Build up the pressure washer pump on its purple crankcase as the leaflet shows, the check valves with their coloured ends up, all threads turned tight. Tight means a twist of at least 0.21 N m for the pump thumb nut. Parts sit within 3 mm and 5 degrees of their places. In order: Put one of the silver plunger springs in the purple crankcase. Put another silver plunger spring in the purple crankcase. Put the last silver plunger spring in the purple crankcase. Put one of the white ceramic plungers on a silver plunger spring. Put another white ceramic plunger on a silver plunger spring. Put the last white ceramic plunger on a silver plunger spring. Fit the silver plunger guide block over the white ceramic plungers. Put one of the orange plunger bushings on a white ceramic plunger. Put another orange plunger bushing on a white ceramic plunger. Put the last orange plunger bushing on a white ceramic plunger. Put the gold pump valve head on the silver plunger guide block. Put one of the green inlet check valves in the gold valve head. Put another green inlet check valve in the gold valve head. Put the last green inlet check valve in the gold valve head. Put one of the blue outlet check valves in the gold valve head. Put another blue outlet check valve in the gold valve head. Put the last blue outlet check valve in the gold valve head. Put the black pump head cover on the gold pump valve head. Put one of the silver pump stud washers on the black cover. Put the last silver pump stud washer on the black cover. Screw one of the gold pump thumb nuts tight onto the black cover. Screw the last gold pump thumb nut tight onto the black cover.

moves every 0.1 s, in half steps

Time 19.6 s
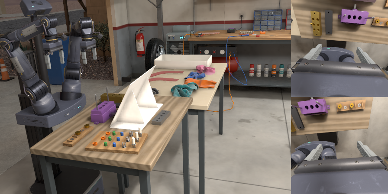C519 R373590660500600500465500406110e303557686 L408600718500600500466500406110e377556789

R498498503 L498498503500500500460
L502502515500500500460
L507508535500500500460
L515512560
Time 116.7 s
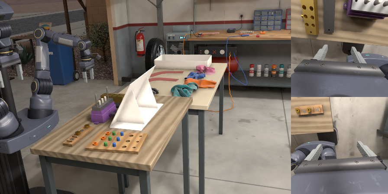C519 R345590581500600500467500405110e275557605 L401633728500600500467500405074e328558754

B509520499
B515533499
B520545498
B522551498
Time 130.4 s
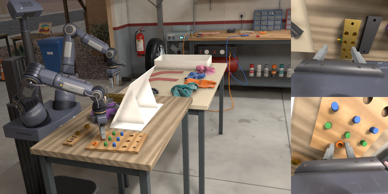C519 R436675605500600500530500405035e363587606 L436657768500600500464500407074e370557779

R498512499
R498506499
hold
hold
R497500501500500500465
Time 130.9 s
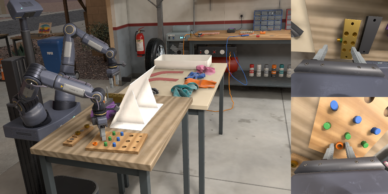C519 R436677604500600500530500405035e363588605 L436657768500600500464500407074e370557779

hold
hold
hold
hold
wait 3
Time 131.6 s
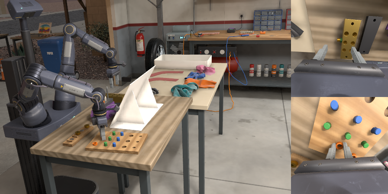C519 R435677605500600500530500405023e363588605 L436657768500600500464500407074e370557779

R499474502
R498448508500498500500
R496428535500496500500
R494420561500496500500
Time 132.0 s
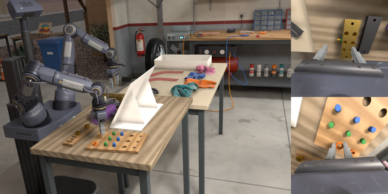C519 R435668608500600500531500405023e361583608 L436657768500600500464500407074e370557779

R492424588500494500500e485462529
R491436609500492500500e490468532
R490450618500490500500
R489460624500488500500
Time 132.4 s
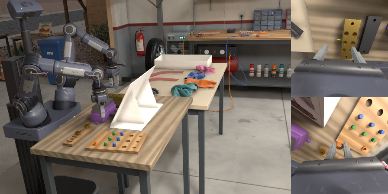C519 R434654630500600499537499407023e359576615 L436657768500600500464500407074e370557779

R488470621502488501500
R489476624502488501500
R489480628500488500500
R488484626500488500500
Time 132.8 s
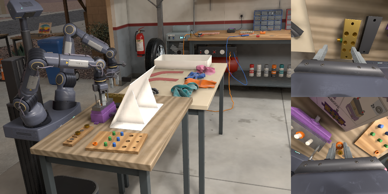C519 R432648657500600499545499411023e363572624 L436657768500600500464500407074e370557779

R488488626502490501500e535502542
R489492624503490499500
R490498618501490498500
R490502603500492500500
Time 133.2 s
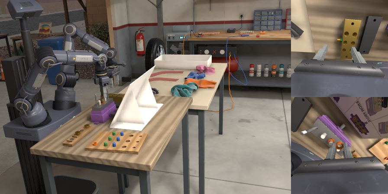C519 R430647684500600500552500414023e370573635 L436657768500600500464500407074e370557779

R492508577
R494510545503498499500
R497506521
hold
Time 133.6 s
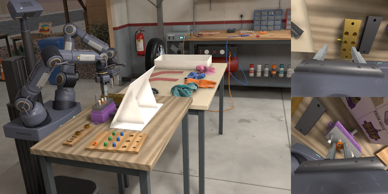C519 R429648696500600500554500416023e375574642 L436657768500600500464500407074e370557779

hold
hold
R497500498
R498502499
R498504499
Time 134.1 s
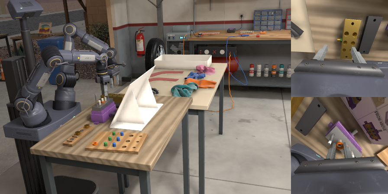C519 R429649696500600500554500416023e375574642 L436657768500600500464500407074e370557779

R498506499
R497508498
R497510498
R497510498
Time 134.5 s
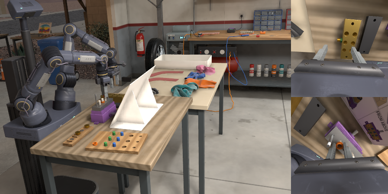C519 R429651696500600500554500416023e375574642 L436657768500600500464500407074e370557779

R497508498
R498508499
R498508499
R498508499
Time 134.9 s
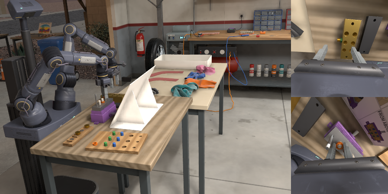C519 R429653696500600500554500416023e376575642 L436657768500600500464500407074e370557779

R497508498
R497508498
R498508499
R498508499
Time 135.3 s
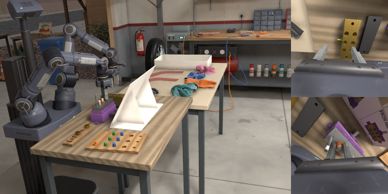C519 R429655696500600500554500416023e376575642 L436657768500600500464500407074e370557779

R498510499
R497508498498500499512
hold
hold
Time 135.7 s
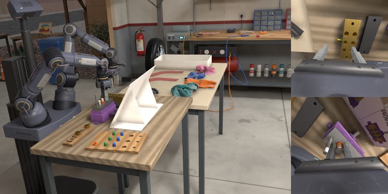C519 R429657696500600500554499416023e377576642 L436657768500600500464500407074e370557779

hold
hold
hold
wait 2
R497476501
